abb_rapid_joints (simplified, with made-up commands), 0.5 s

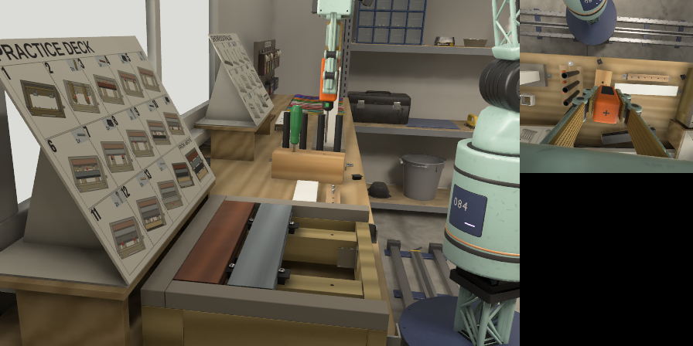R joints 15 9 127 2 44 18, 522 -122 260, 2 2 -100, 56 83 3, 41. Torso joints 17. Base. Camera 1155 1000 388, -35 -89 -28, -93 36 3
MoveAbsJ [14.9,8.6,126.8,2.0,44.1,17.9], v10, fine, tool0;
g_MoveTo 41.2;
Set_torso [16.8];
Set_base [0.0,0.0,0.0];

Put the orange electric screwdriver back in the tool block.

MoveAbsJ [15.2,9.4,127.8,0.2,42.5,18.9], v40, fine, tool0;
g_MoveTo 31.5;
